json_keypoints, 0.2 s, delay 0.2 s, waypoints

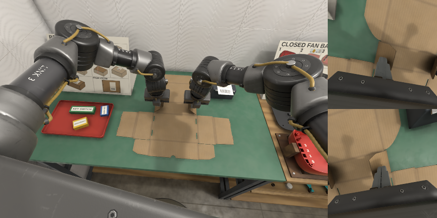R 625 -9 54, 25 4 -97, 16 -99 0, 0. L 596 165 53, 25 4 -97, 16 -99 0, 0. Base. Head 14 54. Camera 120 18 692, 57 14 -81, 24 -97 0
{"right": {"points": [594.4, -13.9, 169.7, 623.3, 0.8, 53.7, 626.5, -19.0, 53.8]}, "left": {"points": [565.1, 159.9, 169.0, 597.2, 155.3, 53.0, 593.9, 175.1, 53.1]}, "base": [0.0, 0.0, 0.000], "head": [0.244, 0.944]}

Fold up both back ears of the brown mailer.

{"right": {"points": [593.7, -7.4, 140.0, 622.3, 10.1, 24.2, 626.4, -14.5, 24.1]}, "left": {"points": [566.7, 153.2, 139.6, 599.0, 148.5, 23.6, 595.8, 168.6, 23.7]}, "base": [-0.3, 0.0, 0.000], "head": [0.240, 0.931]}
